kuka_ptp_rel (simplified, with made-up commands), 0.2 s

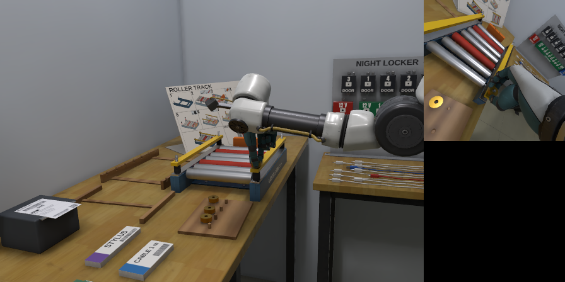R joints 35 5 63 -36 -91 80, 552 -383 106, 1 -5 -100, 8 -100 5, 16, tips 10 33 123, 26 61 124, 5 66 125, -10 43 56, -22 41 51. Torso joints 409. Base. Camera 310 523 380, 36 -91 -22, -93 -36 -4

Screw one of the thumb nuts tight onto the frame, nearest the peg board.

GRIP(2.4)
SET_thumb({thumb_x -17.9, thumb_y -32.0, thumb_z 15.0})
SET_index({index_x 4.5, index_y 13.8, index_z 5.9})
SET_middle({middle_x 1.3, middle_y 20.4, middle_z 9.5})
